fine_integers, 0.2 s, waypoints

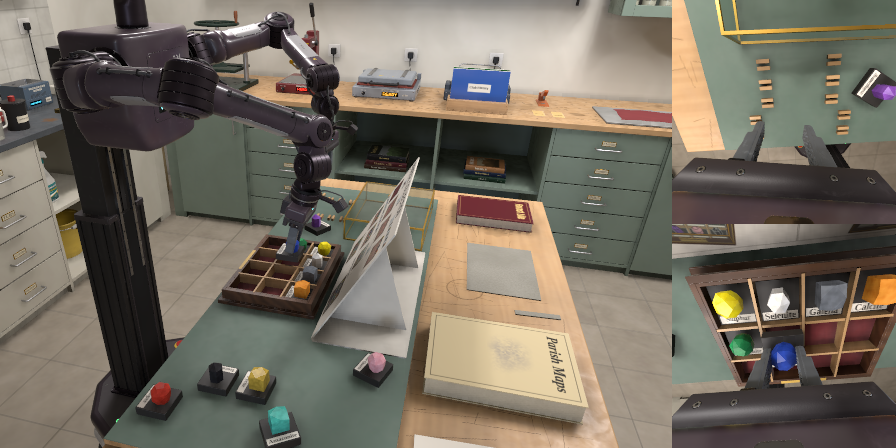R 487 -116 91, -24 -1 -97, 0 -100 0, 30. L 451 290 123, 0 0 -100, -15 -99 0, 50. Base. Camera 836 -1103 673, -21 87 -45, 97 25 2
48666,-11556,9096,31142,46,-3717,3023,45097,28997,12284,31329,-2325,13,5026,0,0,0

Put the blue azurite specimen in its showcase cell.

48653,-11601,7933,31140,45,-3719,0,45098,28995,12276,31344,-2330,11,5026,3,3,-2
